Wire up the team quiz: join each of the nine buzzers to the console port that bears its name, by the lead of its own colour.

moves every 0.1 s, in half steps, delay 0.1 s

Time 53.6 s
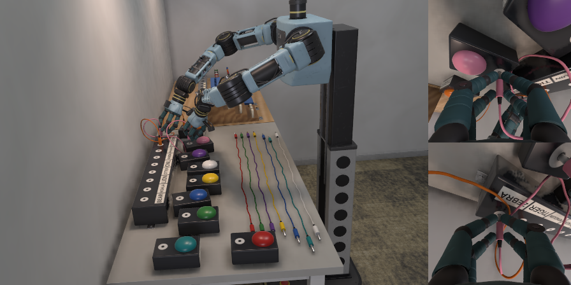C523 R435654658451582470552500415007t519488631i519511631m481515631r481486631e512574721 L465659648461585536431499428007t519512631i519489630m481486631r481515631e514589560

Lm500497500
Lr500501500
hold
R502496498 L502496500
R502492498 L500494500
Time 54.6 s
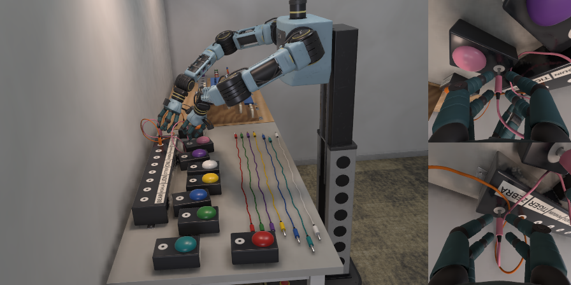C523 R434651658451582470552500415019t519482631i519518631m481518631r481482632e512573721 L464657648461585536431499428018t519517632i519483631m481482631r481518631e513588560

hold
hold
hold
Rt500502500i500498500m500498500r500502500 Lt500498500i500502500m500501500r500498500
R502498500t500503499i500496499m500496499r500505499 L504500500t500496499i500504499m500504499r500496499
R500498500t500506498i500491497m500491497r500509497 L506500502t500494497i500509497m500508497r500491497
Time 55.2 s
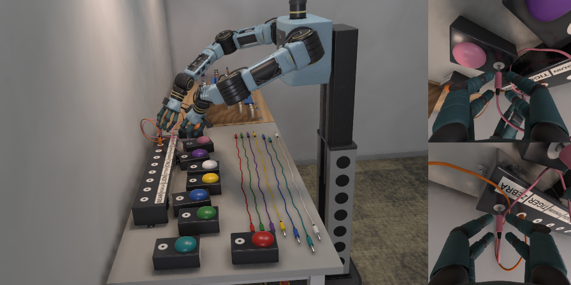C523 R433650657451582470552500415017t519483631i519517631m481517631r481483631e512573721 L464655649461585536431499428016t519516631i519484631m481482631r481517631e513587560

Rt500505500i500495500m500495500r500506500 Lt500494500i500505500m500505500r500495500
Ri500497501m500497501 Lt500497501i500503501r500497501
R502498498t500503501i500498501m500498501r500502501 Lt500498501i500502501m500502501r500498501
Rt500505500i500496500m500496500r500504500 Lt500495500i500504500m500503500r500496500
Rt500505500i500495500m500495500r500505500 Lt500495500i500505500m500504500r500495500
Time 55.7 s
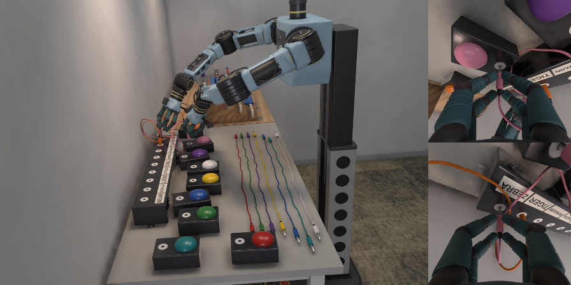C523 R433650657451582470552500415005t519489631i519511631m481511631r481490631e512573721 L464655649461585536431499428003t519510631i519490631m481489631r481510631e513587561

Rt500505500i500495500m500500499r500501500 Lt500495500i500504500m500499500r500499500
Rt500505500i500496500m500500499r500500499 Lt500498499i500502499m500503499r500497499
Rt500506500i500495500m500500499r500500499 Lt500495498i500508497m500509497r500491497
R504502500t500506500i500494500 L502502498t500493497i500511495m500512496r500488495
R508504501t500505499i500493499 L502504496
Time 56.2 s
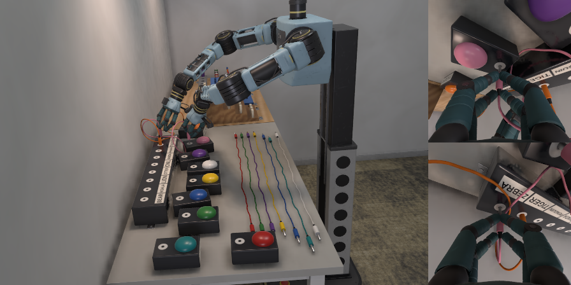C523 R433650657451582470552500415000t519495632i519508632m481511631r481490631e512573721 L464655649461585536431499428000t519505631i519493631m481490631r481508631e513587561

R510510501t500505497i500493496m500496498r500505498 L503510492t500494497
R510516501t500506496i500492495m500495498r500506498 L503518492t500494497
R506522502t500505496 L502522494
R504524502t500505497i500493496 L502524496
R502524500t500504498i500493497 L502524498
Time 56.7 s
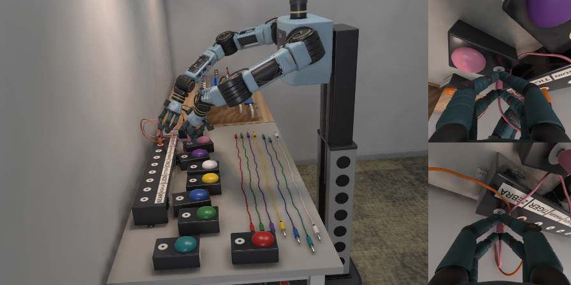C523 R434653658451581470552500415000t519496631i519507632m481511630r481491631e512574721 L464658648461584537431499428000t519505631i519493631m481490631r481508631e514588560

R502526500 L500528498
R500530500 L498530498
R500530500t500504498i500494497 L498530498
R500522500
L500520498
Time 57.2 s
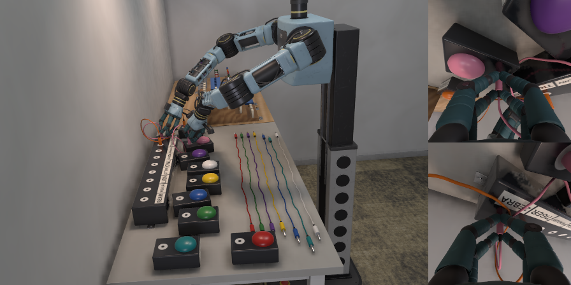C523 R434656658450581469552500415000t519495631i519508632m481511630r481491631e512576720 L464662648460584537431499428000t519505631i519493631m481490631r481508631e514590561

Rt500503498
hold
Ri500495498
R502514500
R502506500t500499499i500499498m500497499r500502499 L500506498t500498498i500505497m500507497r500493497
R506494500t500493500i500505499m500501500r500498500 L504494496t500505500i500498499m500502499r500500499
R518474507t500484500i500514500m500508501r500491501 L513476489t500514500i500487500m500492500r500510500
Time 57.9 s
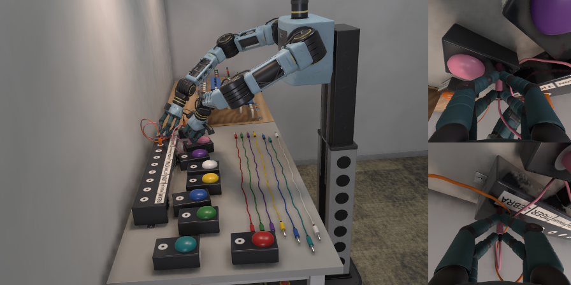C523 R434656658450581469552500415000t519494631i519508631m481511630r481491630e512577720 L464662648460584537431499428000t519506630i519493631m481489631r481508631e515591561

R531452516m500509501r500490501e511464539 L524454478t500513500m500491500r500511500
R548426525 L541426465m500492500
R564414531t500498500i500503500m500503500r500496500 L554410452t500503500m500496500
R572412533502498498500 L556408440498502498500m500499500
R572418535506496494500 L557416430494504496500e515442425
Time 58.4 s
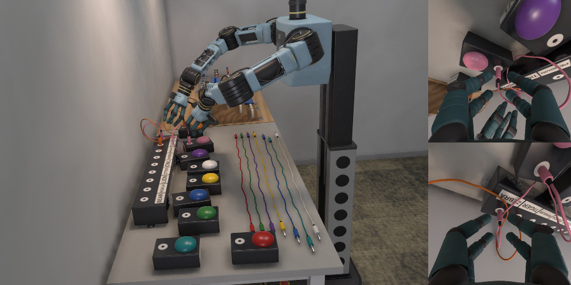C523 R443644663450581470552500414025t519479631i519521631m481519631r481481631e516569730 L471648641460584536431499428022t519519631i519481631m481480631r481519631e515586551

R570430533517490489500i500499500 L552426423483508491500e515438435
R566442531527486484500t500501500 L550438419473510488500e511440453
R562452526533482482500 L548450419467514484500
R560462524535482480500i500499500 L546458421465514484500
R559470522535480480500 L544466421465514484500
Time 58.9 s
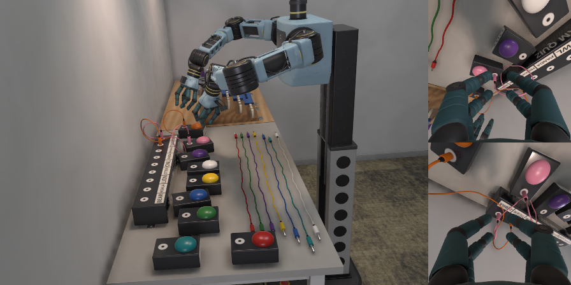C523 R458630670460590480560509420023t519480631i519520631m481519631r481481631e524559740 L483634623469592524426493433023t519519631i519481631m481480631r481519631e518573537

R557476520536480478500 L544472419465514484500
R557482518536482478500e487468481 L542480415465514484500
R557486516535482480500 L542484413465514484500
R557494514535482480500 L541490409463514483500
R559498514535482480500 L543494407463514481500
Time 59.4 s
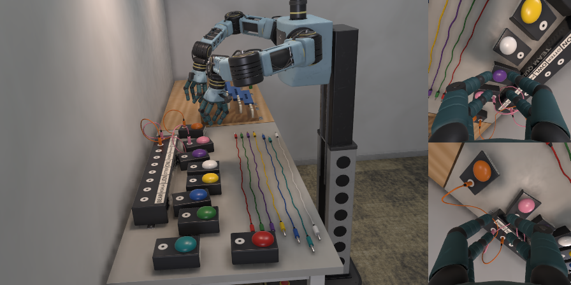C523 R471625675476597501572519434022t519480631i519519631m481519631r481481631e523553738 L492628604482598502418486445023t519519631i519481631m481480631r481519631e522566530

R559504514536482478500 L543500403463514483500e522480475
R559506514536482478500 L545504401465514484500
R559510512535480480500 L545508399465514484500
R561516510535480480500 L545512397463514483500
R563520510535482480500 L546516393463514483500
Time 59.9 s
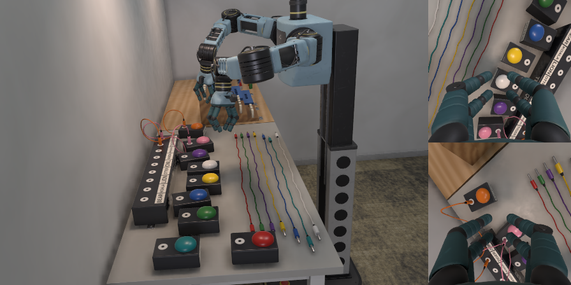C523 R484627679489596525584522451022t519480631i519519631m481519631r481481631e519550733 L501629581492597477410483459023t519519631i519481631m481480631r481519631e529562523

R561522510535482480500 L546520391463514483500
R561526510535482480500 L546524391465514484500
R561530510535482482500e470506448 L546526391465514484500
R563534510533482482500 L546530391465512484500
R562536508531484482500 L546534391465512485500
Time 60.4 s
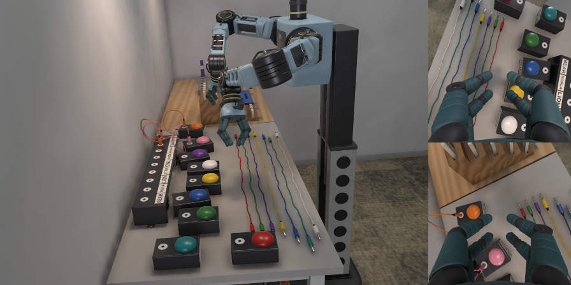C523 R498633681497587550593520470022t519480631i519519631m481519631r481481631e513551723 L511634555500588452405485474023t519519631i519481631m481480631r481519631e539564515

R562540506531484482500 L546538391467514486500
R560544508531484482500 L546540393467514486500
R560548508529484484500 L546544395469512486500e545512483
R560552506529486484500 L546546395469512486500e545514485
R558556506527486484500 L543550397471512488500e545520489
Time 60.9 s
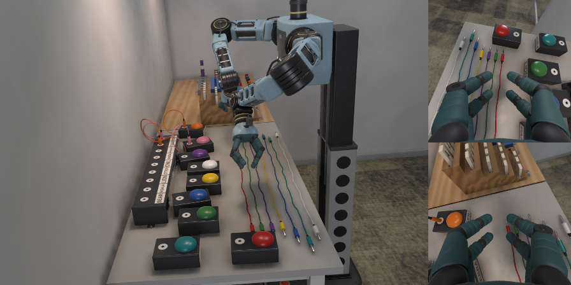C523 R512642683500572569598512487022t519480631i519519631m481519631r481481631e507558709 L521643530503573432401491486023t519519631i519481631m481480631r481519631e551567510

R556558506525486486500 L543556399471512488500e545526489
R556562506523486486500 L543562401473512488500e534526494
R554566508523488488500 L541564405475510490500e522524498
R548566507519490489500 L536562416480508493500e512522501
R542562507513492493500 L531558430486506495500
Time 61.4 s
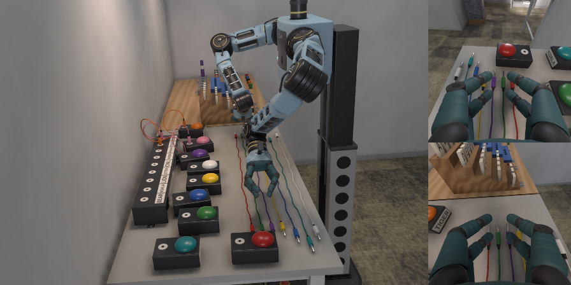C523 R524656685500556583600502499022t519481631i519519631m481519631r481481631e505573695 L530656507503557418400498495023t519519631i519480631m481480631r481519631e560572508

R530548506 L524546450492504495500
R520532505 L516530467
R510516503 L509516485
R506506502
hold
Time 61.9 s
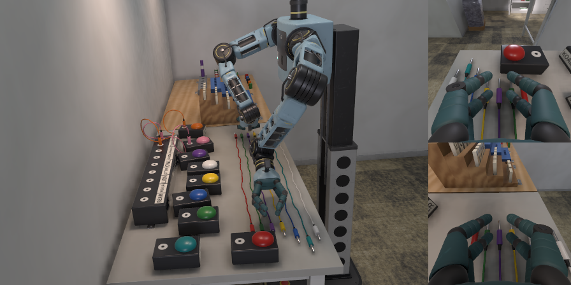C523 R529665685499553585600500502022t519481631i519519631m481519631r481481631e508583689 L533665497502553415400500498023t519519631i519480631m481480631r481519631e561575508

hold
L502498502
hold
hold
R500500504 L502498504
R500502504 L500498506
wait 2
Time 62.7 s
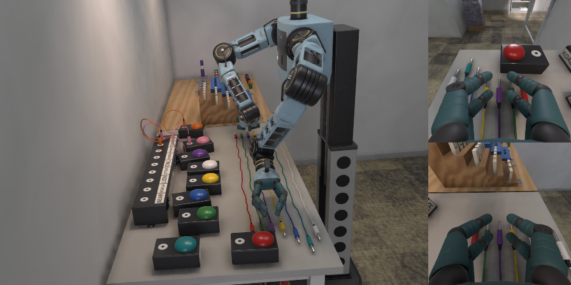C523 R529665686499553585600500501022t519481631i519519631m481519631r481481631e508583690 L533665498502553415400500498023t519519631i519480631m481480631r481519631e560575508

hold
R502526504t500503500i500497500m500497500r500503500 L502526502t500497500i500503500m500504500r500497500
R502550504500498500500i500495499m500495499r500506499 L502550504t500498500i500505499m500505499r500496499
R502554504t500503500i500497500m500497500r500503500 L502552504t500497500i500503500m500503500r500497500
R502538502t500502500i500496499m500496499r500504499 L502538504i500504499m500504499r500497499
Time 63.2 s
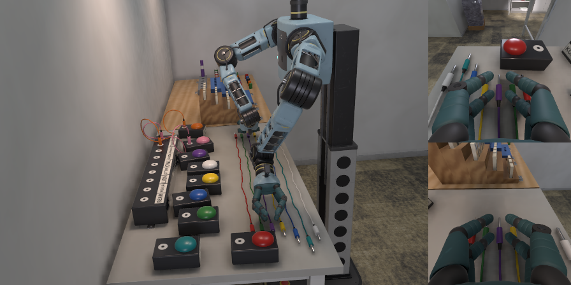C523 R529670686498553585600500502017t519483631i519516631m481516631r481484631e509586689 L533671498502553415400501498018t519517631i519483631m481484631r481517630e557577509

R502522502t500499500i500501500m500501500r500500501 L502520502t500501500i500499500m500499500r500501500
R504512502t500500501i500501500m500501500r500499500 L504512502t500498499i500504499m500505499r500496499
Lt500501501i500498501m500499501r500502501
Rt500501500 Lt500497500i500504500m500504499r500497500
Lt500495498i500508497m500508497r500493497
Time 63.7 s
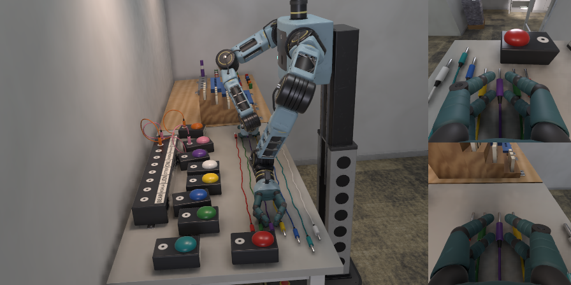C523 R529675686498553585600500502016t519484632i519516630m481516631r481484631e510590687 L533675498502553415400500498015t519516631i519485630m481486631r481515630e554581511

Rt500506499i500496500m500496500r500505500 Lt500495498i500508497r500493498
R502500502i500496501 Lt500496499r500493498
Rt500505500 Lr500493498
Rt500504500i500496500m500501500r500499500
Rt500504500i500495500m500501500 Li500501500
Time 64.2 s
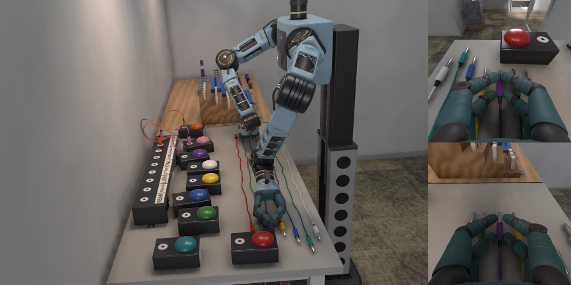C523 R529675686498553585600500502006t519490631i519512631m481514631r481486631e510590687 L533675498502553415400500498001t519510629i519493628m481488630r481514630e554581511

Rt500505500i500495500
Rt500504500i500495500
Rt500499500i500499500m500499500r500501500
Rt500502498i500495497m500494498r500506498
Rt500505497i500491495m500490496r500510496
Rr500510496
Rt500502500i500497499m500496499r500504499
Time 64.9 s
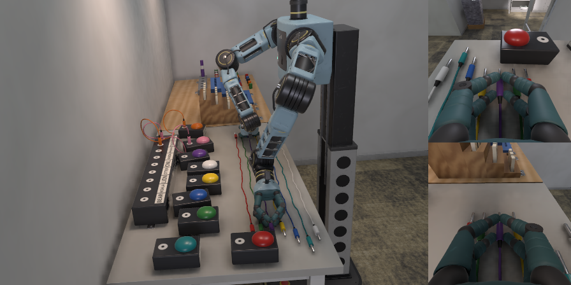C523 R529675686498553585600500502000t519494631i519507631m481513631r481487631e510590687 L533675498502553415400500498000t519510629i519494628m481488630r481514630e554581511

Rm500497499r500504499
Rt500502499
Rt500502499
hold
hold
hold
hold
hold
hold
hold
hold
hold
hold
hold
hold
hold
hold
hold
Rt500501499i500497498
hold
hold
Rt500502500
hold
Rt500502499
Rt500502499
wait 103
R500474500 L500472504
R498444498e484460505 L498442506
R492410495 L491408509
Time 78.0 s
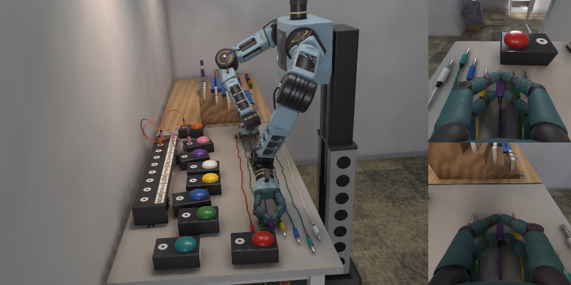C523 R529672686498553585600500502000t519494630i519507630m481514631r481487631e510589688 L533672498502553415400501498000t519510629i519494628m481488630r481514630e555580511

R484390495 L485388511
R474380494 L473378514
R465380491e484412521 L463378517
R451386490500500500500e487394507 L448384522500498502500
R439394490498502502500e495394510 L436392528502498504500
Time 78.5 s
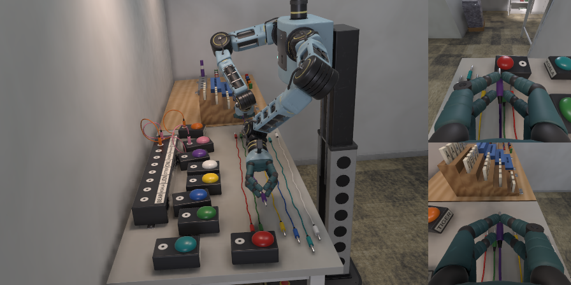C523 R523647684498554584600500503000t519494630i519507630m481514631r481487631e505572693 L527647501502554416400500498000t519510629i519494628m481488630r481514630e566570506

R429404487488504503500 L424404531511492509500
R421416486477508506500 L413414536521486514500
R419432486467508508500 L411430540529482518500
R421448484463510509500 L413444544531482520500
R427460481463510509500 L417458546533480522500
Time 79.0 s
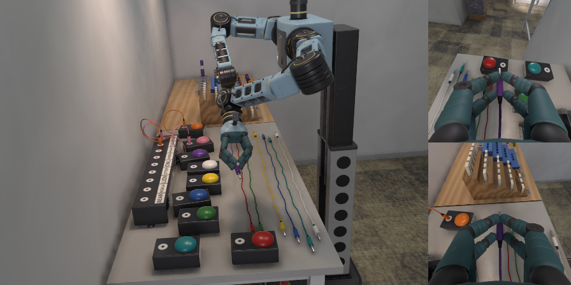C523 R506628680500567575600504497000t519494630i519507630m481514631r481487631e506551702 L509628509504566425401492488000t519510629i519494628m481488630r481514630e564566506

R433468477463510509500 L419468546533480522500
R438476474463508511500 L423476547535480522500
R440480472463510511500e514486535 L424480551535482522500
R444484468463510511500e510492527 L428482555535480522500
R448484464461510509500 L430484559533480522500
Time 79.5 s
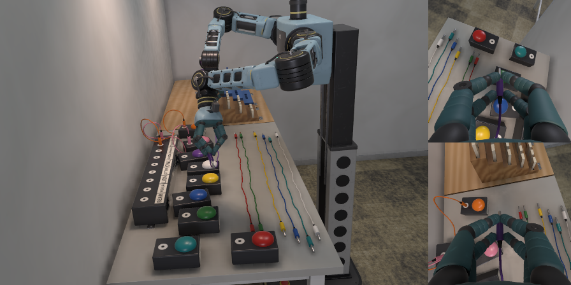C523 R491623673499585552599509487000t519494630i519507630m481514631r481487631e509546712 L490623520502584446407482469000t519510629i519494628m481488630r481514630e553564509

R453486461461510509500 L431484563533480522500
R455488457461510509500e504518522 L433486565535482522500
R457490453461510511500e503520518 L435488570535482522500
R459492451461510511500e501518512 L437490572535480522500
R464494447461510509500 L437492574535480522500
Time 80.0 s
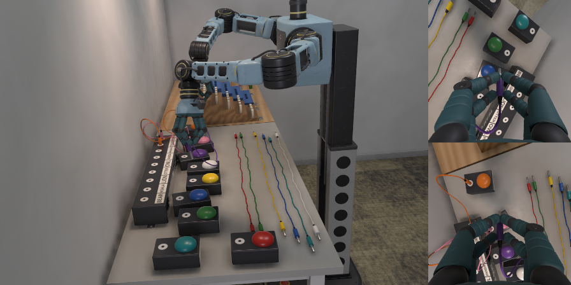C523 R479620663495597525597511476000t519494630i519507630m481514631r481487631e511547717 L474620535494595470417478449000t519510629i519494628m481488630r481514630e544564513

R466498443461510509500 L439494576535480522500
R468502440461510509500 L438498580535480522500e469502520
R468504440461510511500 L440502582535480522500
R472510438461510511500 L440506586535480522500
R472514436461510511500 L442510586535480522500
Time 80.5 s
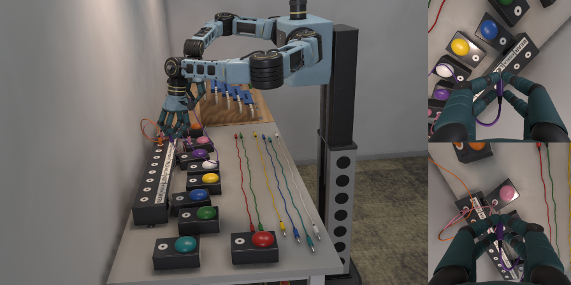C523 R470620648489599496593509466000t519494630i519507630m481514631r481487631e510551718 L458620554481598494430482431000t519510629i519494628m481488630r481514630e536565518

R477522432459510509500 L444516588533480522500
R477532430459510509500e494536494 L444524588533480522500
R479546430459510509500 L446536588535482522500
R481562430461510509500 L448550587535482522500
R486584437465508510500 L454568579531482522500e478538531
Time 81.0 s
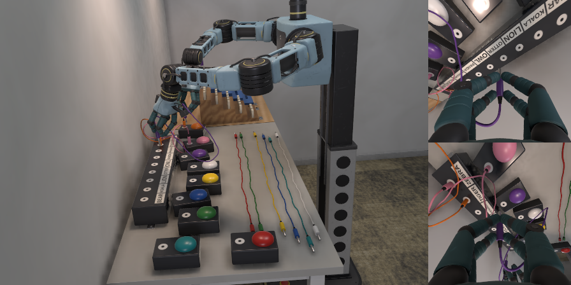C523 R463627632480593468590504456000t519494630i519507630m481514631r481487631e509559717 L444625575465592515444492417000t519510629i519494628m481488630r481514630e529570524

R490602445471506508500 L463582570525484518500e482544533
R495606462480504505500 L477586548515490513500e484546533
R500600476490502503500 L488580531508496507500e488540529
R505574488 L497560514
R506548494t500503499i500495498m500494498r500506498 L502540506
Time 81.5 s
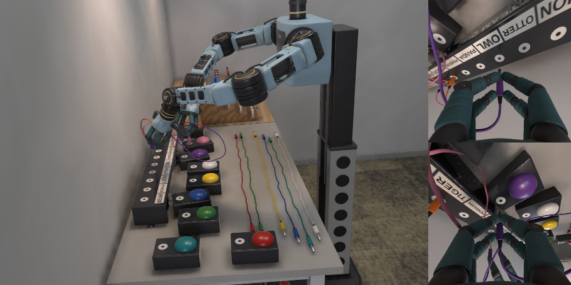C523 R460648622475585454588500452000t519494630i519507630m481514631r481487631e508573711 L436642587454585525452500412000t519510629i519494628m481488630r481514630e525579531

R506526500t500505498i500491497m500491497r500509497 L504520502
R506514502 L504510500
hold
Rt500505498m500491497
Ri500492496r500509496
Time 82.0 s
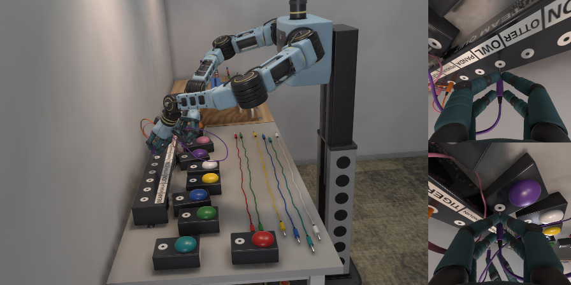C523 R461653622475585454588500452000t519494630i519506630m481513631r481488631e508577709 L437647587454585525452500412000t519510629i519494628m481488630r481514630e524581532

hold
hold
hold
hold
R504498500 L504498500
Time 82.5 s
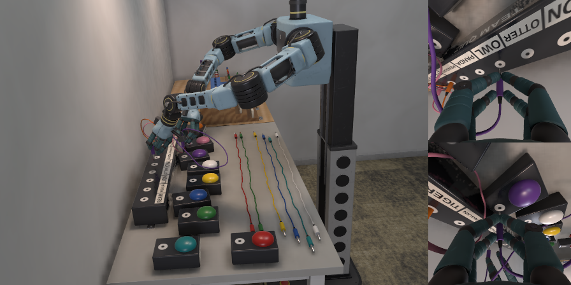C523 R461654622475585454588500452000t519494630i519506630m481513631r481488631e508577709 L437647587454585525452500412000t519510629i519494628m481488630r481514630e524581532

hold
hold
hold
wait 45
R502500502 L502500500
R502504502498500500500 L502504500
